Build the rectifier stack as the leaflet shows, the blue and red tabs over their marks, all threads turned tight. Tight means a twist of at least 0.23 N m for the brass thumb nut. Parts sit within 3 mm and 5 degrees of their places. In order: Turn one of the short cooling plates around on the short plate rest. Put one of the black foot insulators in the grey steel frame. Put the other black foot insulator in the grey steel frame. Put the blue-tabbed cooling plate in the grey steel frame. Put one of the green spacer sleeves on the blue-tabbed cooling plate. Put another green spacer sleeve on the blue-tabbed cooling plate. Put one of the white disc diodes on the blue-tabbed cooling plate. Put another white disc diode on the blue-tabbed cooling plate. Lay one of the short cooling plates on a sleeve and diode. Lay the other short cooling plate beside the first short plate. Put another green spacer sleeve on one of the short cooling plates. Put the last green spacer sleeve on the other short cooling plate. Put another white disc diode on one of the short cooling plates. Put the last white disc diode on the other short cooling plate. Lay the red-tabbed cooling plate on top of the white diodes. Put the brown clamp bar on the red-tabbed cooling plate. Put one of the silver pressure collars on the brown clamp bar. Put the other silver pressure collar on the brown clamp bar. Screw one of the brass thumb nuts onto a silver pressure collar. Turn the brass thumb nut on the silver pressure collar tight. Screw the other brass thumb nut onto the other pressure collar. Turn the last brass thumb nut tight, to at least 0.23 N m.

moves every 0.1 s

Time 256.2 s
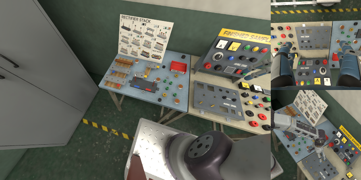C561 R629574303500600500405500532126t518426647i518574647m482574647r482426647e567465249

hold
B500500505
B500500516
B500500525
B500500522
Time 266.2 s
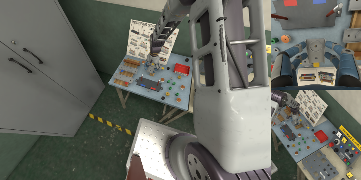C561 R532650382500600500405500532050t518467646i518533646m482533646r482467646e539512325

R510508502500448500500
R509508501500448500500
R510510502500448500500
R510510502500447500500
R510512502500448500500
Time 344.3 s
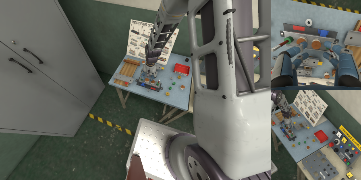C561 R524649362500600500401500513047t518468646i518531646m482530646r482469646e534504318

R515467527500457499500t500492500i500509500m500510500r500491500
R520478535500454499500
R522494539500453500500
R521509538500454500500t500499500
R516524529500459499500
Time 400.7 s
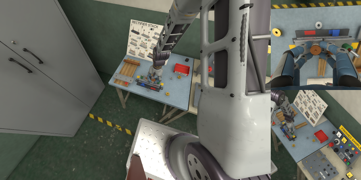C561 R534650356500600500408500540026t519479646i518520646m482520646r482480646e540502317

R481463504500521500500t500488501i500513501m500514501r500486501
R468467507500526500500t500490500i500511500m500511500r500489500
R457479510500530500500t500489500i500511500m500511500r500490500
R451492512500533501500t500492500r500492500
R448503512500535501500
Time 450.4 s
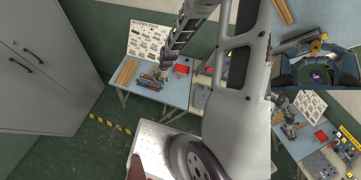C561 R542646349500600500568500427023t518481630i518519631m482507625r482493626e545496313

R496500508500553500500
R498500506500534500500
R499500503500513500500t500508496i500487494m500501500r500499500
R500500501
Rt500507496
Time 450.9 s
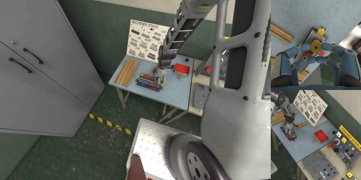C561 R541646351500600500523500403023t518481630i518520631m482508626r482492626e544497314

Rt500506497i500490495
Rt500502499i500496499
Rt500499500i500499500
Ri500500501
Rt500499500i500501500m500501500r500499500
Rm500502500r500498500
R500501500500496500500t500497499i500502499m500504500r500496500
R501501497500476500500t500494500i500506499m500510502r500490502
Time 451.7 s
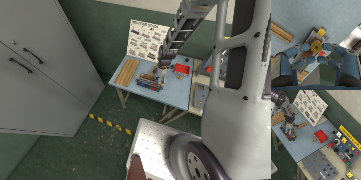C561 R541646351500600500529500404029t518478630i518523631m482510626r482490626e544497314

R503500494500455500500i500507498m500513503r500487503
R505500493500445500500t500498500i500505499m500512503r500488503
R506500494500442500500i500501500m500508503r500492503
R507500496500441500500t500501500i500498500
R508500497500442500500i500497500
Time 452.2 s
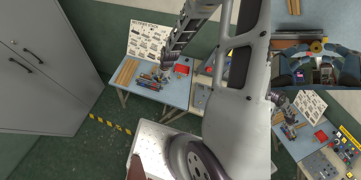C561 R544646348500600500597500474037t518475630i518527630m482524630r482476630e546496313

R508500499500442500500i500497500
R508500500500442500500
R508500502500442500500
R508500504500441500500
R506500506500441500500
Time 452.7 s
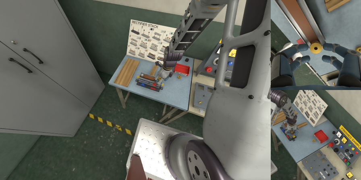C561 R548646349500600500569500572034t518475630i518525630m482524630r482476630e549496313

R505500507500442499500
R503500508500442499500
R502500508500442500500
R500500508500442500500
R498500508500441500500
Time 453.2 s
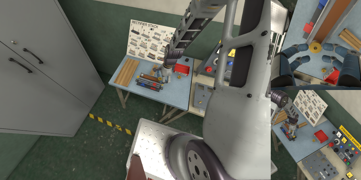C561 R549646353500600500471500596034t518475630i518525630m482524630r482476630e550497314

R496500507500441500500
R495500507500442500500
R494500506500442499500
R493500504500442499500
R492500502500442500500
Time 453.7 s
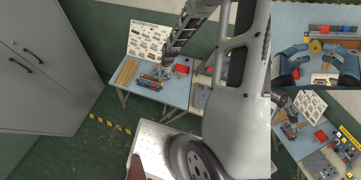C561 R546646356500600500402500521034t518475630i518525630m482524630r482476630e548498315

R491500500500442500500
R491500499500441500500
R492500497500441500500
R494500495500442500500
R494500494500442499500
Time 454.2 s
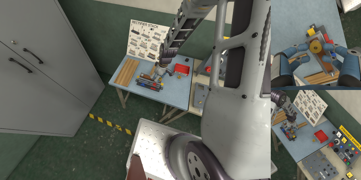C561 R542646354500600500434500425034t518475630i518525630m482524630r482476630e545498315

R495500493500442499500
R497500493500446500500
R499499496500465500500
R500500498
R500500499500498500500
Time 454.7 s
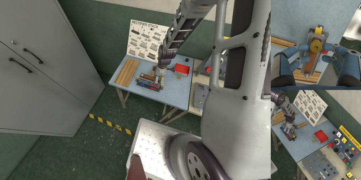C561 R541646352500600500491500400034t518475630i518525630m482524630r482476630e544497314

hold
hold
Rt500502500i500499500m500499500r500501500
Rt500505500i500495500m500495500r500505500
Rt500508500i500492500m500492500r500508500
Rt500510500i500490500
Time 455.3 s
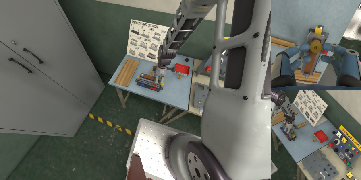C561 R541646352500600500491500400026t518480631i518522631m482519630r482481630e544497314

Rt500500499i500497499m500498499r500502499
R500501501500504500500t500503496i500491495m500495496r500505496
R501501503500524500500t500506494i500486491m500491493r500509493
R502501507500545500500m500491495
R504500508500555501500t500510497i500485494m500491497r500509497
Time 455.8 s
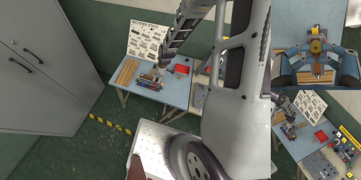C561 R541647354500600500450500413024t518480629i518520629m482509624r482491624e544498314

R505499507500557501500i500485494
R506500505500558500500t500510497m500497500
R507501504500558500500r500502500
R508501502500558500500
R508501500500559501500
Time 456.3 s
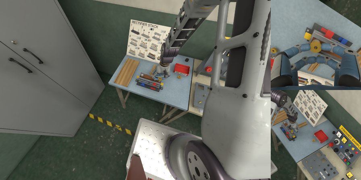C561 R545646356500600500400500501023t518481630i518520630m482507625r482493625e547498315

R508501498500559501500
R507501497500558500500
R506501495500558500500
R505501494500558500500
R504501492500558501500
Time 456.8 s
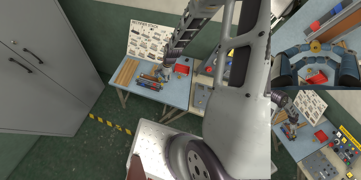C561 R549646354500600500452500588023t518481630i518519630m482507625r482494625e549498315

R502501492500559500500
R500501492500559500500
R498501492500558500500
R497500492500558500500
R495500493500558500500
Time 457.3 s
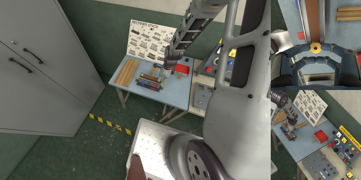C561 R549646350500600500553500585022t518481630i518519630m482507625r482494625e550497314

R494501494500558500500
R492500495500559500500
R491500497500559500500
R491501498500558500500i500486493m500499500r500501500
R491500500500558500500
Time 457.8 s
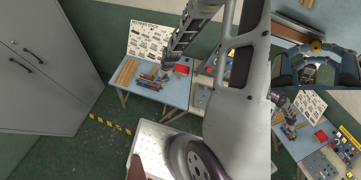C561 R545647348500600500600500495022t518481630i518520630m482507625r482493625e547496313

R491500502500558500500t500508496
R491501504500558500500
R492500505500558500500m500499500r500501500
R494500507500558500500
R495501507500554500500
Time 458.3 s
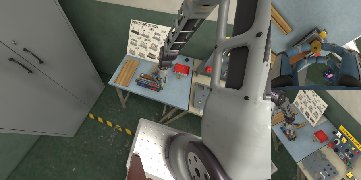C561 R541647350500600500544500410022t518481630i518520630m482507626r482493626e545497313

R497500505500534500500i500487494r500499500
R498500502500513500500m500500499
hold
hold
R500500500500500500500r500501499
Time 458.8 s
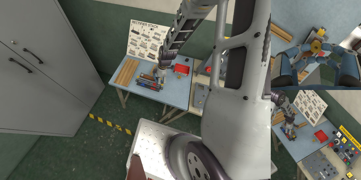C561 R541647351500600500525500403022t518481630i518520630m482507625r482492626e544497314

hold
hold
hold
R500500500500500500500
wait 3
Rr500501500
Rt500504498i500493497
R499500500500499500500t500499500i500499500r500499500
Ri500501500m500501500
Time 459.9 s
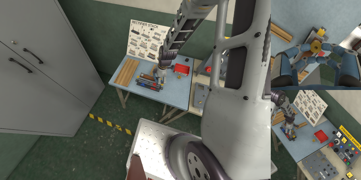C561 R541647351500600500525500403025t518480631i518521631m482507625r482492625e544497314

Rt500499500
Rt500499500m500502500r500498500
R500501500500496500500t500498500i500501500m500502500r500498500
R501501497500476500500t500495500i500505500m500507501r500493501
R503500495500455500500t500494500i500508499m500512503r500488503
R505500494500445500500t500497500i500508499m500513504r500488504
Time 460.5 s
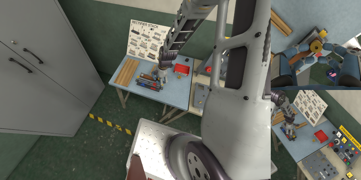C561 R541647350500600500555500417034t518475631i518525631m482514626r482486626e545497313

R506500494500443499500i500503500m500510504r500490504
R507500496500442499500t500501500i500499500
R508500497500441500500i500496500
R509500499500441500500t500501500i500496500m500502501
R508500501500442500500i500497500
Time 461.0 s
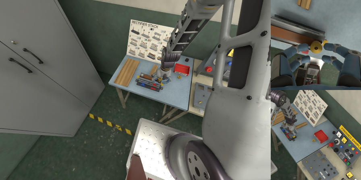C561 R545647348500600500600500507036t518475631i518527630m482524630r482476630e547496313

R508500503500442500500r500499500
R508500504500442500500
R506500505500442499500
R504500507500442499500
R503500508500442500500
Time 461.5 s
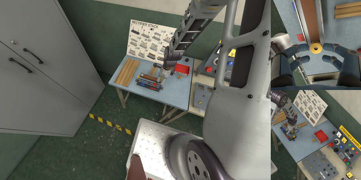C561 R549647350500600500542500591034t518475631i518525630m482525631r482476630e549497314

R502500508500442500500
R500500508500442500500
R498500508500442500500
R496500507500442499500
R495500507500442499500
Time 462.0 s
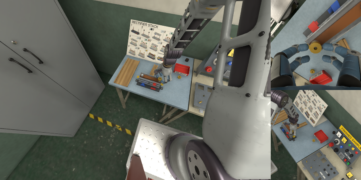C561 R548647354500600500442500581034t518475631i518525630m482525631r482476630e549498315

R494500506500442500500
R493500504500442500500
R492500502500442500500
R491500501500442500500
R492500499500442499500
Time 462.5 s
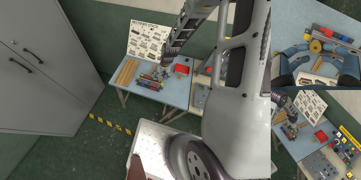C561 R544647356500600500401500489034t518475631i518525630m482525631r482476630e547499315

R492500497500442499500
R493500495500442500500
R494500494500442500500
R496500493500442500500
R497500493500445500500
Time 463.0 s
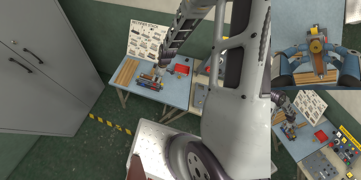C561 R541647354500600500461500408034t518475631i518525630m482525631r482476630e545498315

R498499495500465500500
hold
hold
R501501500500500500500
hold
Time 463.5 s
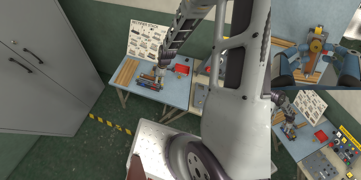C561 R541647352500600500491500400034t518475631i518525630m482525631r482476630e544498314

R500500500
Rt500502500i500499500m500498500r500501500
Rt500505500i500495500m500495500r500505500
Rt500508500i500492500m500491500r500508500
Rt500509500i500490500m500495500r500510500
Rt500497500i500501500m500495500r500505500
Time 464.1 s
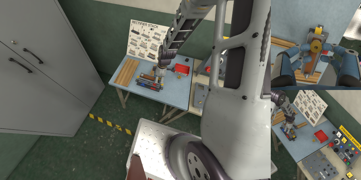C561 R541647352500600500491500400025t518481631i518521631m482518631r482482630e544497314

Rm500495500r500505500
R500501500500505500500t500501498i500493497m500495498r500503498
R501501503500524500500t500507496i500487494m500491494r500508495
R502500507500544500500t500510495i500483492m500488492r500511493
R504500508500555500500m500491495
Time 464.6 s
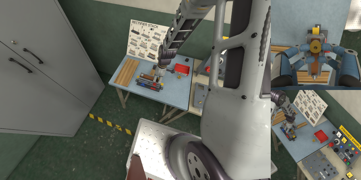C561 R541647353500600500459500409024t518480630i518519630m482509626r482491626e544498315

R506499507500558500500t500511496i500483493m500493498r500507498
R507499506500559500500r500505499
R508500504500558500500
R508500502500558500500i500483492
R508500500500558501500
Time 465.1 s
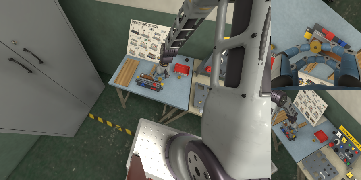C561 R545647356500600500400500491023t518480631i518519631m482506626r482494627e547499315

R508500498500558501500t501509495i500485493m500497499r500503498
R508500496500558500500i500486494m500498500r500502499
R506500495500558500500t500508496i500487494m500499500r500501499
R505500493500559500500
R504500492500559500500i500488494r500501499
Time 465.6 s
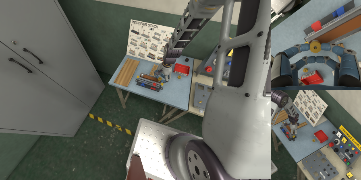C561 R549647354500600500444500583023t518480631i518519631m482506627r482493627e549498315

R502501492500558500500t500508496
R500501491500558500500m500499500
R498500491500558500500
R496500492500558500500
R494500493500558500500
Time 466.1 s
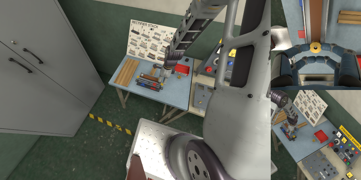C561 R549647350500600500544500590023t518480631i518519631m482506627r482493627e550497314

R493500494500559500500
R492500496500559500500
R491500498500558500500
R490500499500558500500
R490500501500558500500
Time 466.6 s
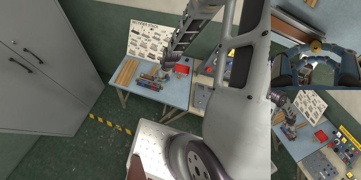C561 R545647347500600500600500504023t518480631i518519631m482506627r482493627e547496313

R491500503500558500500
R492500505500558500500
R492500506500558500500
R494500508500558500500
R495500508500554500500
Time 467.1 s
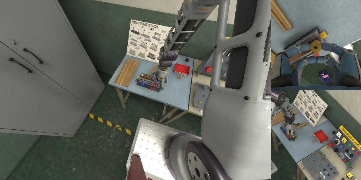C561 R542647349500600500552500415023t518480631i518520631m482506627r482493627e545497314

R497500506500535500500
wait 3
Rt500503499i500493498r500501500
Rt500499500i500499500m500499500r500501500
Ri500501500m500501500r500499500
hold
Rt500499500m500502500r500498500
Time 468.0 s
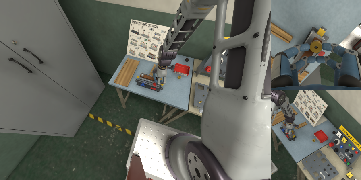C561 R541647351500600500524500403027t518479631i518522632m482507627r482492627e544497314

R500501499500495500500i500500499m500502500
R502501497500476500500t500495499i500504499m500506500r500494500
R503500495500456500500t500494500i500508499m500513502r500487502
R505500494500445500500t500496500m500514503r500487503
R506500494500442499500t500500501i500503500m500511503r500489503
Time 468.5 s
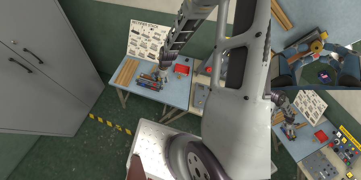C561 R542647349500600500570500429039t518474631i518528631m482518629r482482629e545497314

R507500495500442499500t500502500i500499500m500507502
R507500497500442500500i500497500
R509500499500442500500i500496500
R509500500500442500500
R508500502500442500500
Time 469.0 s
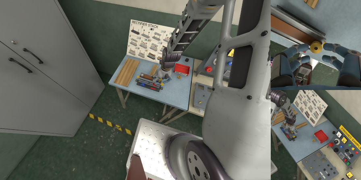C561 R546647348500600500596500527034t518475631i518525630m482524631r482476630e548496313

R507500504500441500500
R506500506500441500500
R505500507500442500500
R503500508500442499500
R502500508500442499500
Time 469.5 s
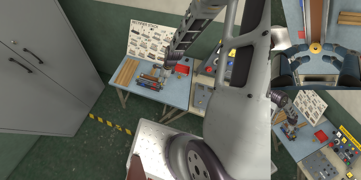C561 R549647351500600500523500597033t518475631i518525630m482524631r482476630e550497314

R500500508500442500500
R498500508500442500500
R496500508500442500500
R495500507500442499500
R494500506500442499500
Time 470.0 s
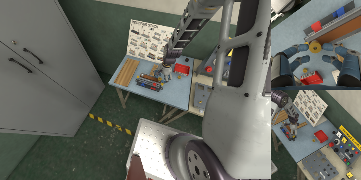C561 R548647355500600500427500568033t518475631i518525630m482524631r482476630e549498315

R492500504500442500500
R492500502500442500500
R492500500500442500500
R492500499500442500500
R492500497500442500500
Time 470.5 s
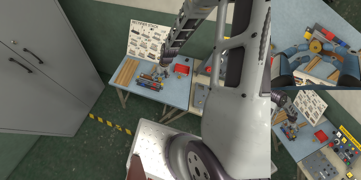C561 R544647356500600500405500469033t518475631i518525630m482524631r482476630e546499315

R493500495500442499500
R494500494500442499500
R495500493500442500500
R497500493500445500500
R499500496500465500500
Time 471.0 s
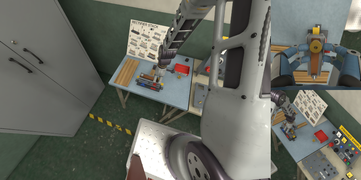C561 R541647353500600500479500402033t518475631i518525630m482524631r482476630e544498314

hold
R500500500500498500500
hold
Rt500501500i500498500m500498500r500502500
Rt500505500i500495500m500495500r500505500
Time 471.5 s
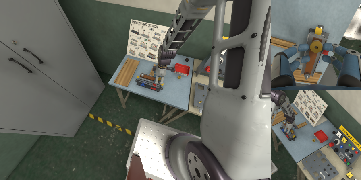C561 R541647353500600500491500400032t518476631i518524630m482524631r482477630e544498314

Rt500508500i500492500m500491500r500508500
Rt500510500i500496500m500495500r500505500
R500500500500501500500t500499500i500501500m500495500r500505500
Ri500498499m500499500r500501500
R500500500500504500500t500500497i500491496m500494497r500505497
